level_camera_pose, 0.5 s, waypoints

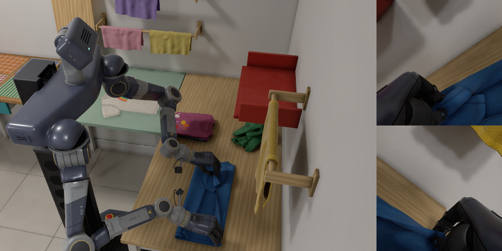R 100 1148 733, 46 88 -9, 86 -47 -18, 1, tips 13 39 123, 19 55 126, 4 56 125, -13 58 123, -30 59 111. L 109 1146 1030, 42 91 -1, -91 42 3, 0, tips 16 -42 123, 24 -55 127, 3 -53 125, -13 -57 123, -30 -58 111. Base. Camera 1982, 0 64 77, 100 0 0
R525787433546588491586453482001t500500500i500500500m500500500r500500500l500500500 L527786507542591499409542503000t500500500i500500500m500500500r500500500l500500500 B500500500

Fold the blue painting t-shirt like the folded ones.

R524787433542590491588457482046t502477501i502523499m500521500r500519499l503520499 L526786507538592499408538504046t500526502i497478499m500476500r501480498l503479498
